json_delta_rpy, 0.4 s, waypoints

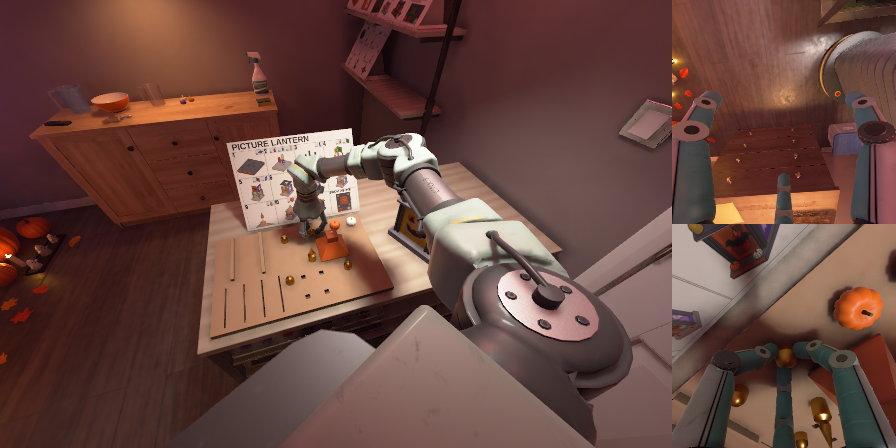R 571 -348 32, 0 0 -100, -100 7 0, 19, tips 0 -16 146, 17 11 146, -15 9 146. L 308 503 277, 0 0 -100, 0 -100 0, 142, tips 0 82 147, 71 -41 147, -71 -41 147. Base. Head -40 46. Camera 87 -51 646, 53 -45 -72, -65 -76 0

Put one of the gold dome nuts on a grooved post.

{"right": {"position": {"x": -6.1, "y": -7.3, "z": 35.8}, "rotation": {"roll": 0.0, "pitch": -0.3, "yaw": 0.0}, "grip": 0.03, "thumb": {"thumb_x": 0.0, "thumb_y": 12.0, "thumb_z": -5.5}, "index": {"index_x": -16.0, "index_y": -10.0, "index_z": -8.5}, "middle": {"middle_x": 13.1, "middle_y": -6.9, "middle_z": -7.0}}, "left": {"position": {"x": 0.0, "y": -0.7, "z": 0.2}, "rotation": {"roll": 0.1, "pitch": 0.0, "yaw": 0.0}}, "base": {"forward": 0.0, "left": 0.1, "turn_left": 0.0}}
